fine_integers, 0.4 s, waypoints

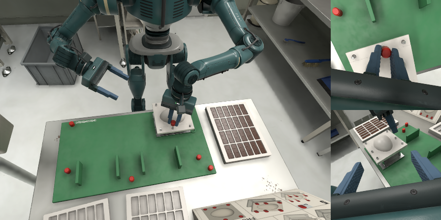R 410 -183 207, 36 84 -39, 92 -39 0, 90. L 533 5 134, 24 -13 -96, -43 -90 1, 18. Base. Camera 887 -112 759, -54 12 -83, 13 99 6
41003,-18305,20728,-18449,-12200,-12248,9002,53263,529,13442,29690,-6679,4062,1805,0,0,0

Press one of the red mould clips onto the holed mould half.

41030,-18296,20705,-18455,-12202,-12243,9002,51620,-2642,13008,29345,-7466,4005,0,-9,-35,-2
